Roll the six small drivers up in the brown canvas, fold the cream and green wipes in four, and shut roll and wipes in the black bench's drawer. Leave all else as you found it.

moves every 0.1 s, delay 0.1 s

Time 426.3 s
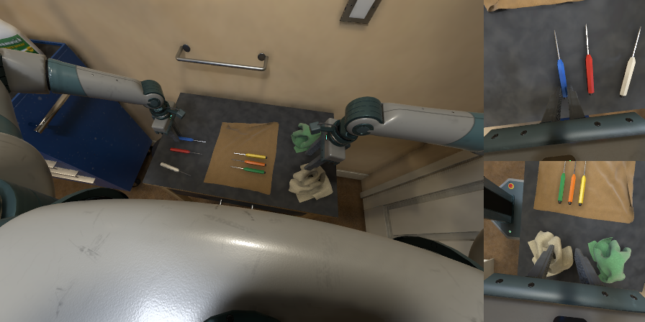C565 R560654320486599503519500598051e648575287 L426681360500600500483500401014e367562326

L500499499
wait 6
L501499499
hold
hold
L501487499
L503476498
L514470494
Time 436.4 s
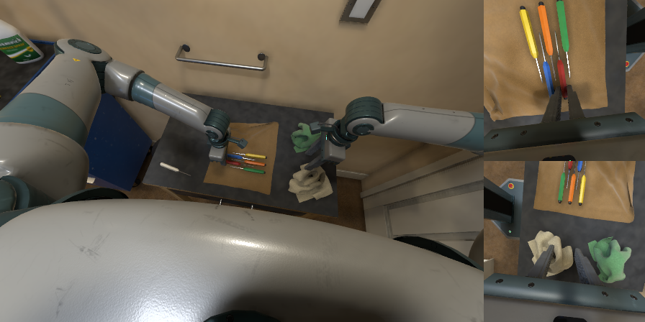C565 R560654320486599503519500598051e648575287 L480680331500600500481500402014e405578346

L499500499500500500508
hold
hold
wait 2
L500493499
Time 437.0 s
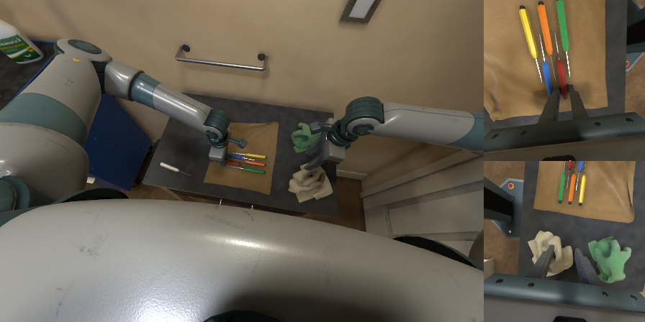C565 R560654320486599503519500598051e648575287 L480680331500600500481500402022e405578346

L500482499
L492472499
L479468498500502500500
L463473497500503500503
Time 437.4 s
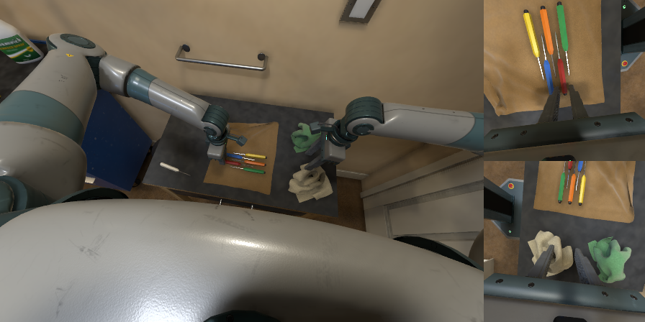C565 R560654320486599503519500598051e647575287 L478673330500600500480500402022e401573346

L450484495500504500500e451477482
L441493494500505500500
L437498494500505500500
L436499495500505500500
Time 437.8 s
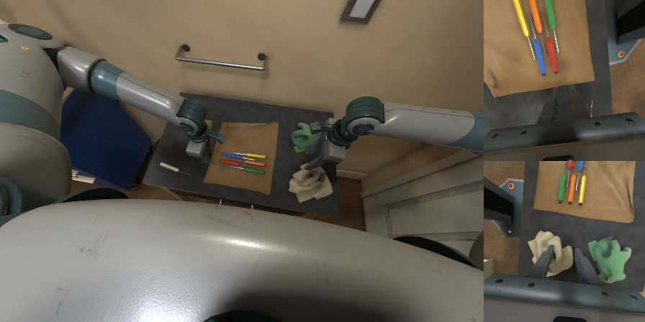C565 R560654320486599503519500598051e648574287 L460669329500600500475500403025e383566338

L436500494500505501500
L436500494500505501503
L437499494500505500500e445491446
L436499494500505500503e447492441
